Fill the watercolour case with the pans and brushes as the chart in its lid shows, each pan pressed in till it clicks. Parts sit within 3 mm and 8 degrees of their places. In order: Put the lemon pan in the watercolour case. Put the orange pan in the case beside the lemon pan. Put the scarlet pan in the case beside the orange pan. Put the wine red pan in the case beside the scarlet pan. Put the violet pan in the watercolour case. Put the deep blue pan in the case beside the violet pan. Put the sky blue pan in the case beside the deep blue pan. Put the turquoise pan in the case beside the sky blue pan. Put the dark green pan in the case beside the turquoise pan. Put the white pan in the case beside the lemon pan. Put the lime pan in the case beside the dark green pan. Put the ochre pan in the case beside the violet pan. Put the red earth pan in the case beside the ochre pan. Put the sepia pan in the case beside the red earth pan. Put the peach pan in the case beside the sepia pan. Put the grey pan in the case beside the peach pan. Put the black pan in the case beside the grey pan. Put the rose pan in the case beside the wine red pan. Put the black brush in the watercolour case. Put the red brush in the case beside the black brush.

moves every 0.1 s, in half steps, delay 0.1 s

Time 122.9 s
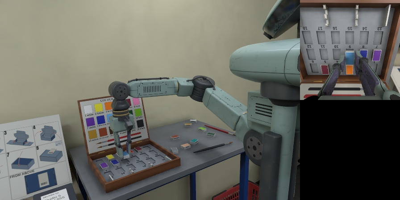C512 R466596445500600499413500451024e551542474

hold
hold
R500500500
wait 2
R500510500
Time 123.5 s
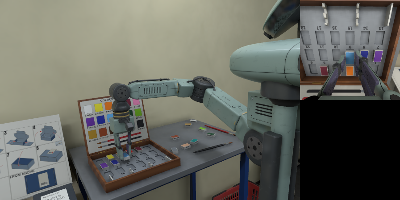C512 R466597445500600499413500451024e551542474

R499518502
R499520502
R500516500
R501514498
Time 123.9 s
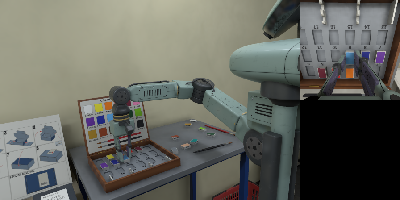C512 R465601445500600499413500451024e551544474

R500516500
R500524500
R500532500e500508503
R500534500
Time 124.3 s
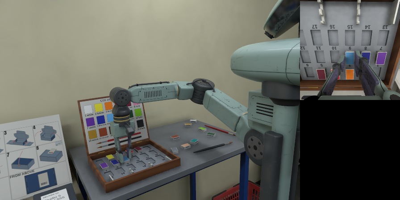C512 R466601445499600500413499451024e551544475

R500532500
R500516500
R500500500
R500496500
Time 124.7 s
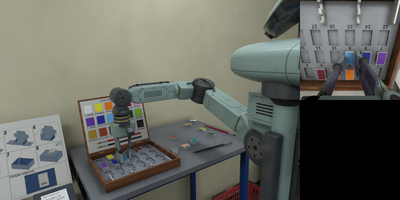C512 R466601445499600500413499451024e551544475

hold
hold
R500496500498500499510
R500496500498500499506
hold
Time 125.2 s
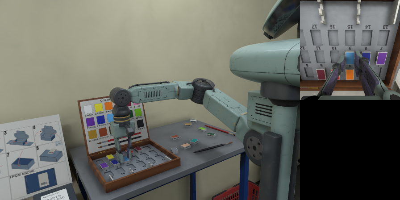C512 R466601445500600499413499451028e551544475

hold
R500494500
R500480500
R512464505501504498500
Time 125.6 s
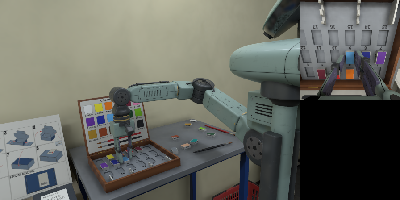C512 R466599445500600499413500451030e551544474

R531452516501514498500
R556460530500524500500e557496517
R577478542500532500500e580508526
R587494548500538500500e593504524
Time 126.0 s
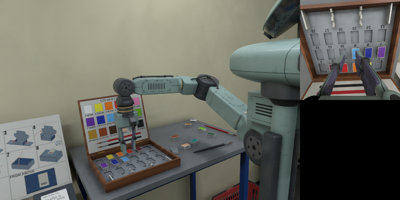C512 R474591449500600500408500462030e562542477

R590498548500540500500e599496516
R593500548500540500500e601494508
R593502551500540497500e601496502
R592502550500540497500e599496495
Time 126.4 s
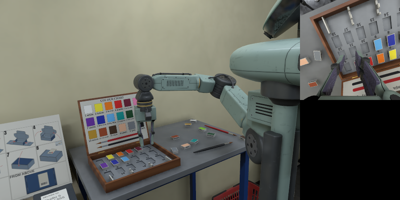C512 R493591460499600500401499490030e584541479

R592500547498540499500e598498489
R593500548498540499500e598500484
R590500548500538500500e593502480
R590500548501538498500e590500474
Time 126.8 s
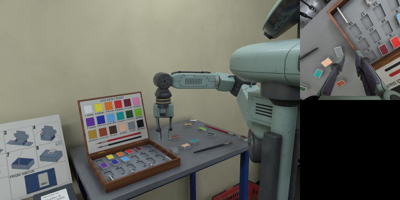C512 R513591470499600500402499519030e605541476

R590500548500540497500e586500471
R590500548498540499500e580502465
R589502547498538499500e577504463
R580510542501534498500
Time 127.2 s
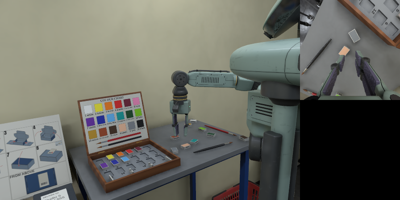C512 R533591480499600499412500547030e624542469

R565520535501528498500
R543526524501520498500
R521524513
R504516501
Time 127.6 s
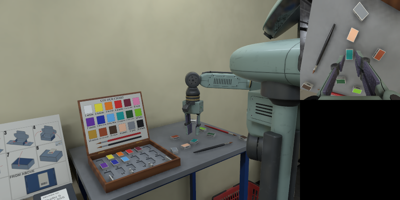C512 R545595487500600500422500563030e632545465

R498510499
hold
R500502500
hold
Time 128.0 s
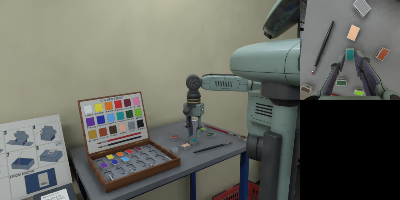C512 R545597487500600500422500563030e632545465

hold
hold
R498514499500500500506
R498528499
R498532499
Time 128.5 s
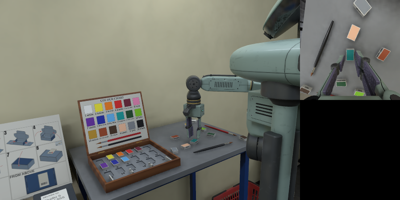C512 R545600487500600500422500563030e632547465

R500526500
R500516500
hold
hold
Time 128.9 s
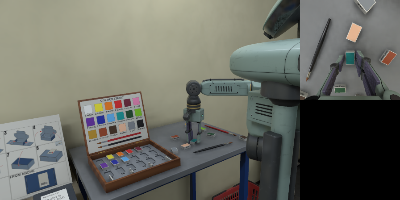C512 R545604487500600500422500563036e632549466

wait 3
R500500500499500502478
hold
R500500500500500500500
hold
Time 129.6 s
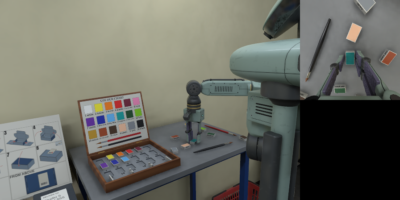C512 R545604487500600500422500563025e633549466

hold
hold
hold
hold
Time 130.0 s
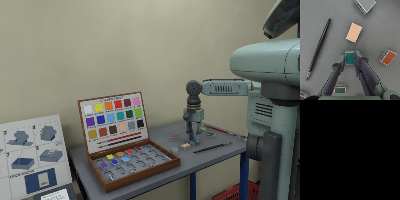C512 R545604487500600500422500563024e633549466

R500494500e500490497
R500484500
R496464499500498500500
R488442495500494500500
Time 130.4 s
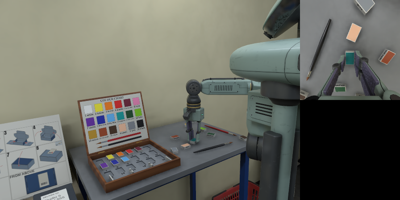C512 R545601487500600500422500562024e632546465

R470438485500486500500
R447452470500474500500
R430474461498466499500e438482529
R426490463498464499500e433486529
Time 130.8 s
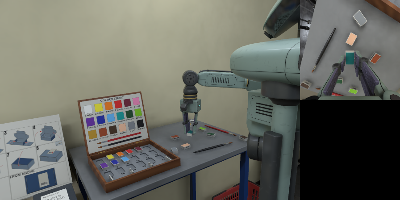C512 R536590482500600500414500551024e623542469

R426498463500464500500
R426502460500462503500
R424502459500462503500
R426500460500464500500
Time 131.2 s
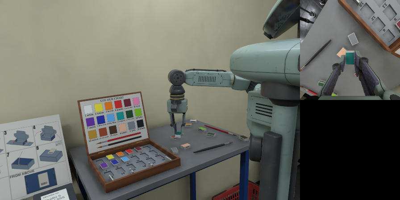C512 R521590474500600500403500525024e608541476

R427500462500466500500e425496517
R427500462499464502500e423496513
R426500460499462502500e421500512
R425500462502464501500
